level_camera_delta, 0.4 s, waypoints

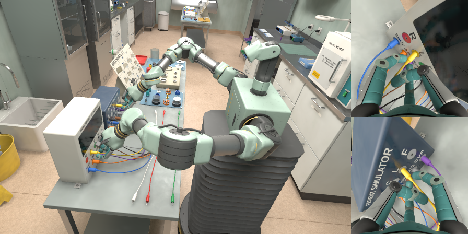R -247 648 1000, -68 73 2, 73 68 -2, 24, tips 0 29 102, 14 8 146, -13 7 146. L -272 645 631, -66 75 4, -75 -66 5, 24, tips 0 -29 103, 14 -8 146, -14 -8 147. Base. Camera 1614, 4 58 81, 100 -7 0

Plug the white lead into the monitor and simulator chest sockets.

R582462519501549500501t500500500i500500500m500500500 L576461470499446501501i500500500m500500500 B500500500
